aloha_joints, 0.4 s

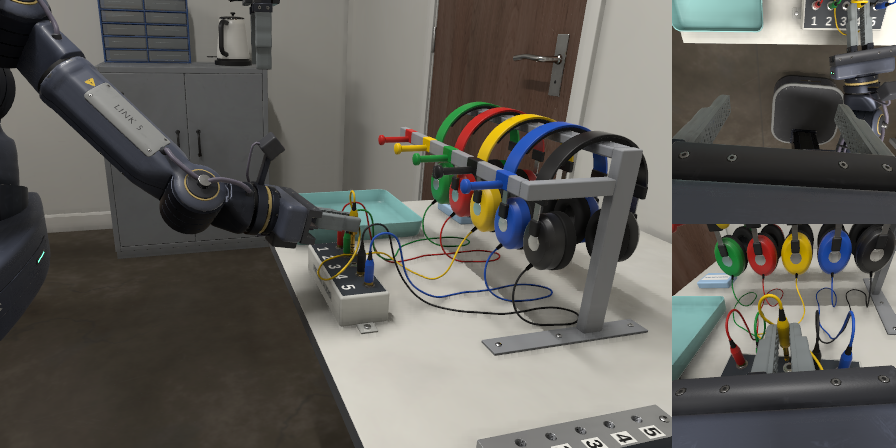R joints -73 95 -57 104 20 -43 45, 585 68 115, 94 24 -25, 25 -97 -1, 11. L joints -12 21 1 83 -20 82 17, 475 198 330, 0 0 -100, 0 -100 0, 110. Torso joints 442. Camera 421 -627 371, 19 92 -34, 98 -20 3
[-0.213, 0.362, 0.016, 1.443, -0.350, 1.427, 0.294, 1.00, -1.273, 1.661, -0.997, 1.820, 0.341, -0.744, 0.792, 0.10, 0.442]

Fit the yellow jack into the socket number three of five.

[-0.212, 0.363, 0.016, 1.443, -0.350, 1.428, 0.294, 1.00, -1.265, 1.672, -0.995, 1.811, 0.347, -0.748, 0.789, 0.00, 0.442]
